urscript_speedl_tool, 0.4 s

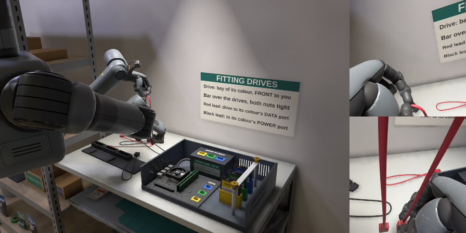R -115 530 1181, -26 91 31, 96 20 21, 3, tips 17 35 124, 24 57 125, 6 53 125, -13 40 67. L -133 334 1202, 32 95 -3, -29 7 -95, 0, tips 17 -38 107, 24 -50 109, 6 -45 65, -13 -42 58. Base. Camera 636, -1 34 94, 100 3 0

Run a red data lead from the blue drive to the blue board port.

speedl(in_tool([-0.056, 0.037, -0.044, 0.00, 0.00, 0.00]), a=5) # right
rq_move(255) # right
set_thumb([0.016, 0.096, -0.057]) # right
set_index([-0.005, -0.052, -0.030]) # right
set_middle([0.000, -0.038, -0.028]) # right
set_ring([0.000, 0.000, -0.012]) # right
speedl(in_tool([0.000, -0.001, -0.002, -0.07, 0.02, 0.21]), a=5) # left
rq_move(255) # left
set_thumb([0.000, 0.000, 0.000]) # left
set_index([0.000, 0.000, 0.000]) # left
set_middle([0.000, 0.000, 0.000]) # left
set_ring([0.000, 0.000, 0.000]) # left
set_base([0.000, 0.000, 0.000])
